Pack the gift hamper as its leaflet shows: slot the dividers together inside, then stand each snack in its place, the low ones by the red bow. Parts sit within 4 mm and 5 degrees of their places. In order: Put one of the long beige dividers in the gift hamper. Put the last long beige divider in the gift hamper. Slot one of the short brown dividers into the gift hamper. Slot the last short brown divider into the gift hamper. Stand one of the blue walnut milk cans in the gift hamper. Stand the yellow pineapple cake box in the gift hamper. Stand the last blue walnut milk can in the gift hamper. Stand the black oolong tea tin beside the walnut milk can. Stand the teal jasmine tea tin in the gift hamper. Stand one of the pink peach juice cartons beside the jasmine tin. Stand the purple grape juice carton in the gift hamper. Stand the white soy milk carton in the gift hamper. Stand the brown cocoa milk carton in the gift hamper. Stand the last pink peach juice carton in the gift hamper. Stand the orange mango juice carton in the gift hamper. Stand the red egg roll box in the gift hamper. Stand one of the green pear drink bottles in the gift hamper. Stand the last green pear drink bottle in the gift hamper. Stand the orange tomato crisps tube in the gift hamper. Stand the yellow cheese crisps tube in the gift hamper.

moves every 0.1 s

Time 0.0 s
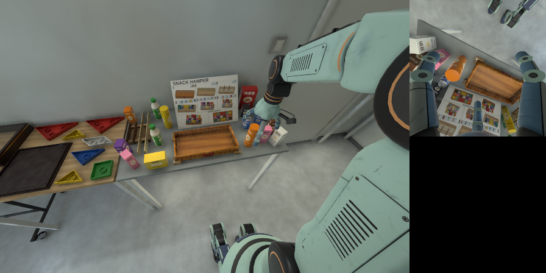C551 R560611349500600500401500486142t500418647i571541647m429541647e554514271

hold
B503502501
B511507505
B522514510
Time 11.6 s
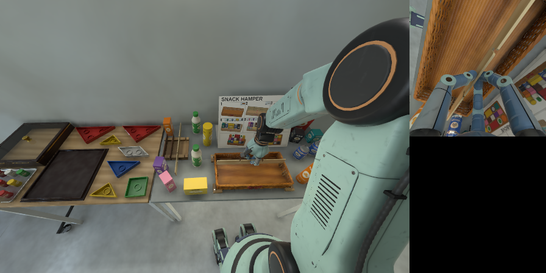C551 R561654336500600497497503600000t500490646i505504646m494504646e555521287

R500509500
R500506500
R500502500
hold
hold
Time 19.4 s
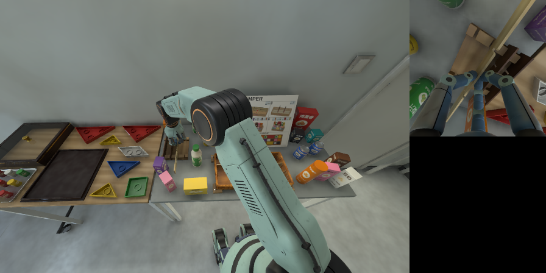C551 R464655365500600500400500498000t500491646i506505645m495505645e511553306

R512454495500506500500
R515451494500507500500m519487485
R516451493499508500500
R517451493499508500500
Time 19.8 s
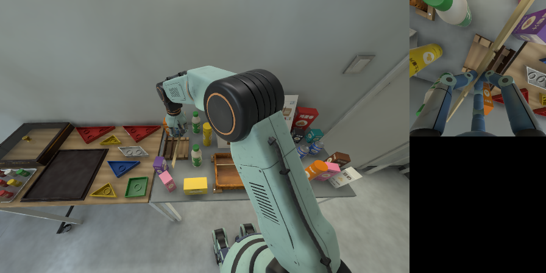C551 R471633362499600500400499509000t500491646i506505645m495505645e518540299

R518453493499508499500
R525462490499511499500
R533473486499515499500
R541484483499519500500
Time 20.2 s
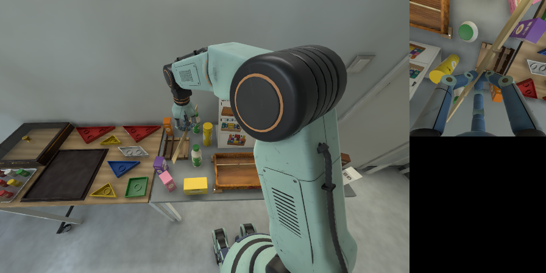C551 R483618357500600500404500528000t500491646i506505645m495505645e527529290

R545493481500521500500
R546501480500521499500
R545506481499521499500
R545512481499521499500
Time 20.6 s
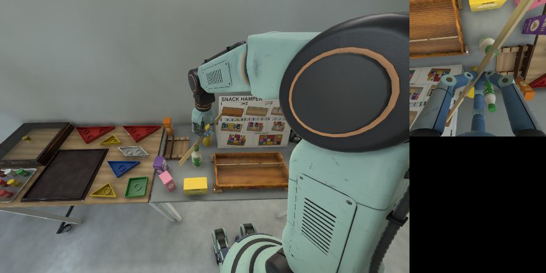C551 R503620348499600500418500558000t500491646i506505645m495505645e539520281

R544516481499520499500t500518489
R543517481499520499500
R543518482499520499500
R544518481499520499500
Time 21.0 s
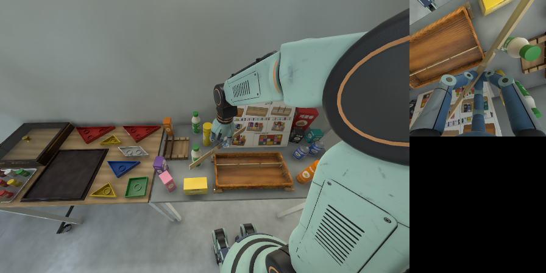C551 R523628340500600498440501580000t500491646i506505645m495505645e545516275

R545518481500520499500
R543518481500520499500
R544518481500520499500
R544518481499520499500
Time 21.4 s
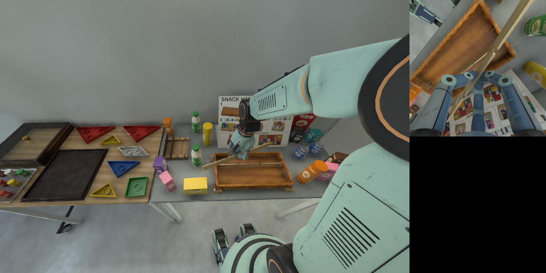C551 R542636332500600498467501595000t500491646i506505645m495505645e550514271

R544518481499520499500
R542518482500519499500
R538518484500517499500
R524518490500511499500
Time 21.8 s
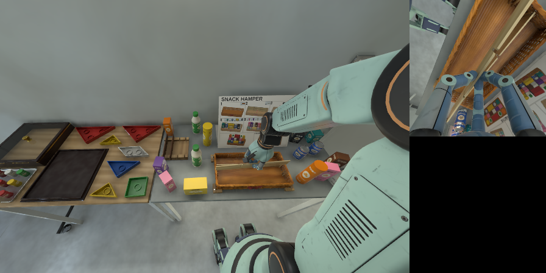C551 R560644324499600498494502600000t500491646i506505645m495505645e554514271

R511518495500505499500
R502511499500501499500
hold
R500500500
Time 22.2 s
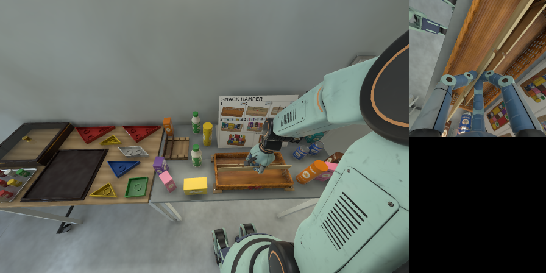C551 R561648324500600498497502600000t500491646i506505645m495505645e555515275

hold
hold
hold
R500502499498501500500
R500503499497501501500
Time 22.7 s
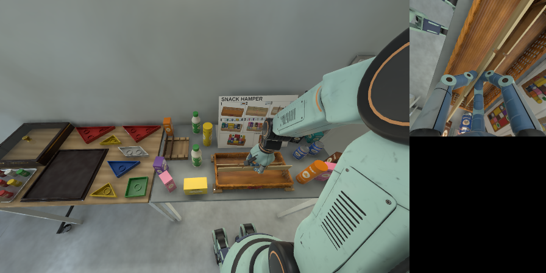C551 R561648323500600496497504600000t500491646i506505645m495505645e555515275

R500503500498500502500
R500503500499500503500
R500504500500500503500
R501506500500500502500
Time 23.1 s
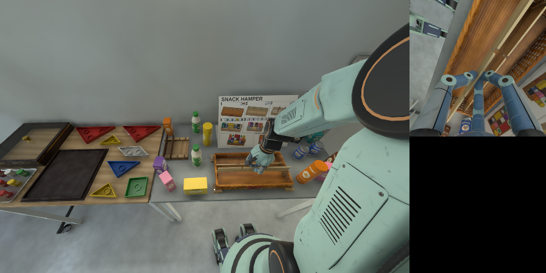C551 R561650323496600495497505600000t500491646i506505645m495505645e556516278

R502505500
R502502500
R501502500500500499500
R499504500500500497500
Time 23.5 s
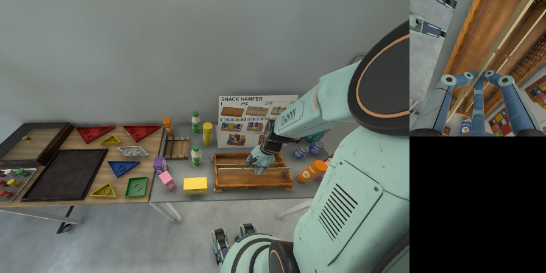C551 R562652323497600495497505600000t500491646i506505645m495505645e556517279

R498505500
R499505500500500498500
R500507500
R500509500
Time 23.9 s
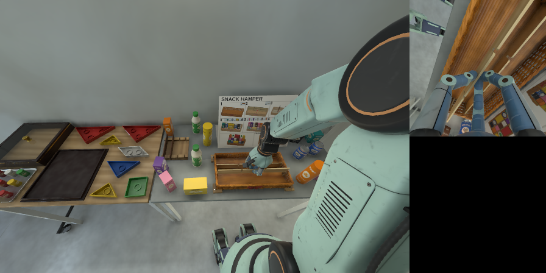C551 R561655323499600495497505600000t500491646i506505645m495505645e555518281

R500507500
hold
hold
hold
R500508500
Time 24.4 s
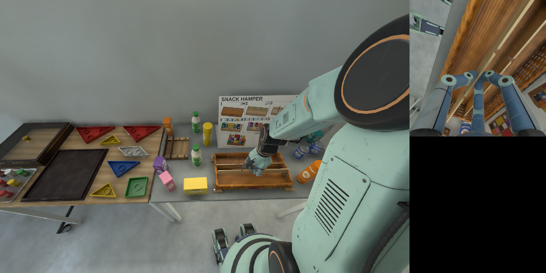C551 R561656323499600495497505600000t500491646i506505645m495505645e556519283

R500516500
R500517500
R500513499
R499508499
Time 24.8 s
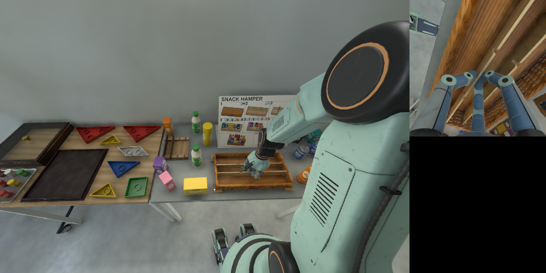C551 R561662323499600495497505600000t500491646i506505645m495505645e556522289

R499505500
hold
hold
hold
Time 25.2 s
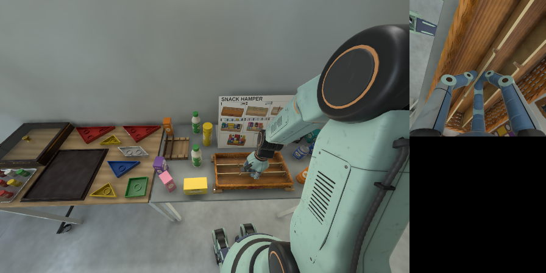C551 R561664323499600495497505600000t500491646i506505645m495505645e556523290

Rt500514492i486491490m515490489
Rt500505498i495497497m505496497
Rt500499500i501500500m499500500
Rt500497500i503501500m497501500
Rt500495500i504502500m496502500
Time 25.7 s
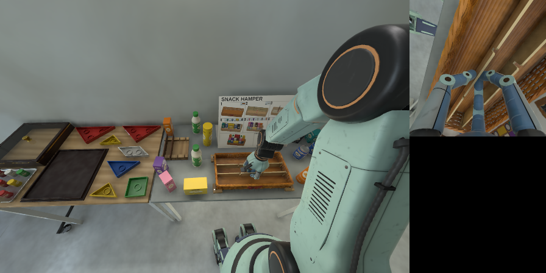C551 R561664323499600495497505600005t500488647i508506645m493506646e556523290

Rt500494499i505502500m493503500
Rt500495500i506502501m492503501
Rm494501501
Ri503501501
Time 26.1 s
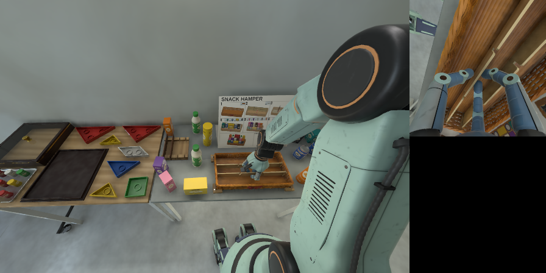C551 R561664323499600495497505600018t500482647i514509646m485508646e556523290

hold
hold
R499487500500501500500
R494474502500503500500
R478471508500508500500
